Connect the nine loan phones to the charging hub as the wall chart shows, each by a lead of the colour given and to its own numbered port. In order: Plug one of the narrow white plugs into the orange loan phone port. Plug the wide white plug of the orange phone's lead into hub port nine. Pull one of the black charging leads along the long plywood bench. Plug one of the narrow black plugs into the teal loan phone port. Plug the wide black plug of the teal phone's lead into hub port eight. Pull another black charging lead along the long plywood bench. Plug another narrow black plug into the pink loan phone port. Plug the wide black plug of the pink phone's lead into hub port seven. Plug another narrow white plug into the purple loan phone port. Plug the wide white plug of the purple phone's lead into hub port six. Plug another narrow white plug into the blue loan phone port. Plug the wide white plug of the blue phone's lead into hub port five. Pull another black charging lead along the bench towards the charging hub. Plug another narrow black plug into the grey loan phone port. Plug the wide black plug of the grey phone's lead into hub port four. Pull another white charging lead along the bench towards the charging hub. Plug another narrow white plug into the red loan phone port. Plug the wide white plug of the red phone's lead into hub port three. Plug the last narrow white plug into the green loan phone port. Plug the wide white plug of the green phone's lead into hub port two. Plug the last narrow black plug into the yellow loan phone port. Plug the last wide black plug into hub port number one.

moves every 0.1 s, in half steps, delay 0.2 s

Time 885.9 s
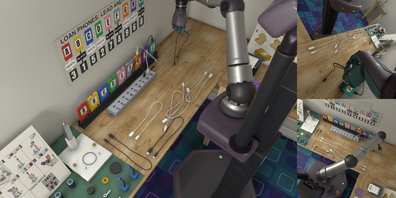C550 R550729561504597526487526404000t518539607i519551608m507545563r490543556l478542551e593654501

R522556445494500501500
R549552446492500502500
R561550448490500502500
R564550449490500502500
R562554453490500502500
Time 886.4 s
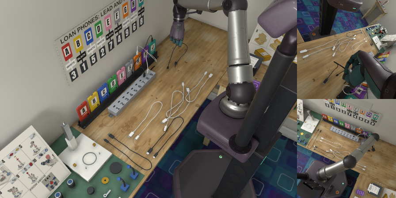C550 R549741549503597524487524404000t518539607i519551608m507545563r490543556l478542551e595651498

R561558456490500502500
R559560458490500502500
R557562458490500502500
R557564458490500502500
R555566459490500502500
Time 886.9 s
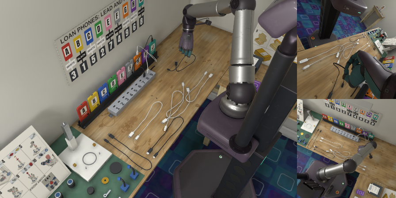C550 R562752540502599517487517402000t518539607i519551608m507545563r490543556l478542551e602649497

R555568459488500500500
R554568461488500500500
R552570462486500501500
R550570464486500503500
R548572464486500503500
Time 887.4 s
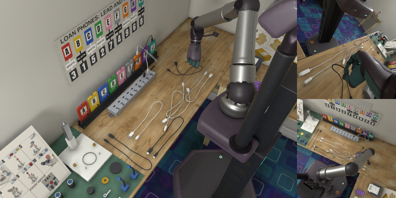C550 R573766531501600509487509401000t518539607i519551608m507545563r490543556l478542551e608653500

R547576467490500502500
R543578467492500502500
R537580470
R534578475
R527570481
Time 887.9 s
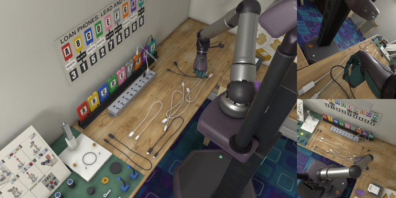C550 R582781524500600501487501401000t518539607i519551608m507545563r490543556l478542551e613661506

R519558484
R512538490
hold
hold
hold
